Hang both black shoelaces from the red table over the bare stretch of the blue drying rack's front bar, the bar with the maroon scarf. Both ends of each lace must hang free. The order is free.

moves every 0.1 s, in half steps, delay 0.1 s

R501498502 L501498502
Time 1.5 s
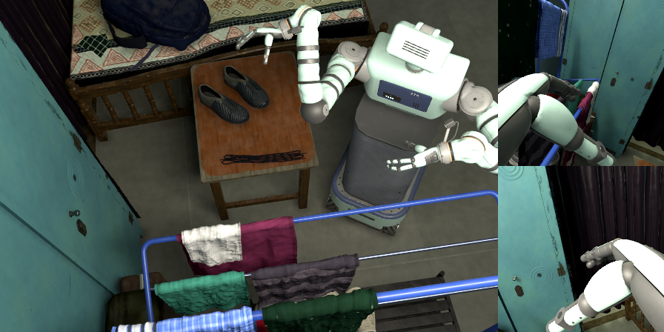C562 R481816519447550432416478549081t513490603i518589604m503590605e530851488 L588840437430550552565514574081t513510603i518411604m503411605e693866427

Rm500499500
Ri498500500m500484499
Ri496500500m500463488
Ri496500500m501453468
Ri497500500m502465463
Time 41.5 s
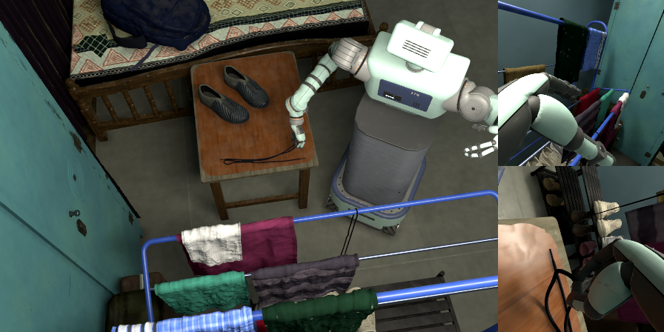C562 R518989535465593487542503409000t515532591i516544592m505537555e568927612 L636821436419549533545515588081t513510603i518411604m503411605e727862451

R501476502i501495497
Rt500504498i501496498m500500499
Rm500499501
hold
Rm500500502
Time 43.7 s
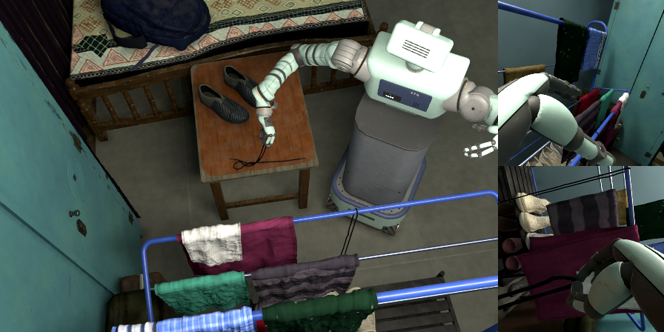C562 R485933503465582455547473416000t515532591i516544592m506537555e525919602 L635821436419549533545514588081t513510603i518411604m503411605e727862451

R502410444483498494500t501505497m499500500e450482459
R512410442484496493500t501506497i501494497m500500499e453480460
R523410442484496491500t501507496m500500498e456480457
R531414443486496491500t500506497e457478456
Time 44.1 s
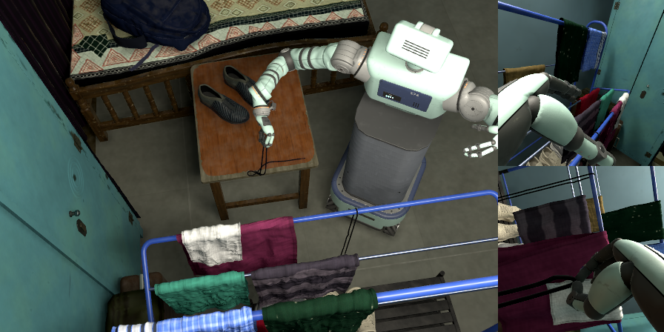C562 R486913489471578444547461421000t515532591i516544592m505537555e514915593 L635821436419549533545515588081t513510603i518411604m503411605e727862451

R536416443487496488500t501507496
R540418444487496488500i502493496
R546418446487496488500t501508496m500501499
R549418449487494488500
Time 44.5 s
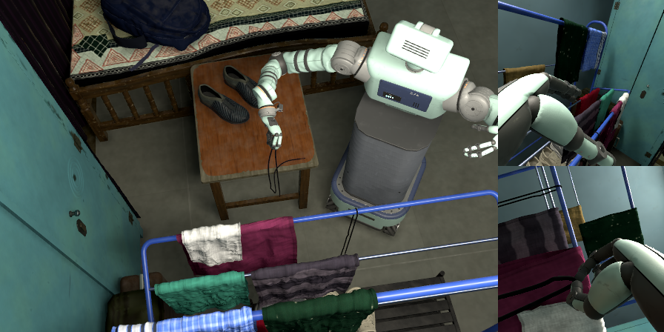C562 R495894476480575437545450426000t516532591i519544593m505537553e504908584 L635821436419549533545514588081t513510603i518411604m503411605e727862451

R550416453487494490500e468470444
R552414456489496489500i496494496
R553414460489496489500
R555412464489496489500i498493495
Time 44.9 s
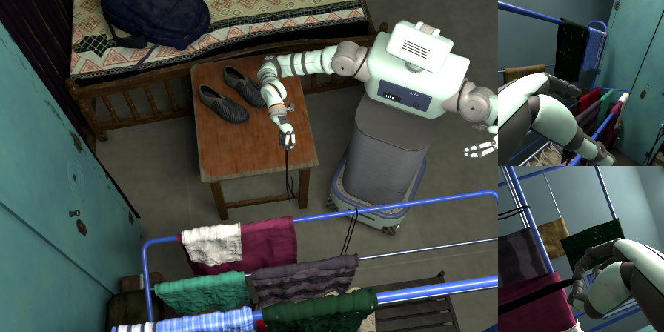C562 R506876465488571430543440432000t513533591i518544593m505538553e496900572 L635821436419549533545514588081t513510603i518411604m503411605e727862451

R554412468491496488500
R556412472492496490500e481448441
R558410473492496490500e484448437
R560408477494496490500e489442438
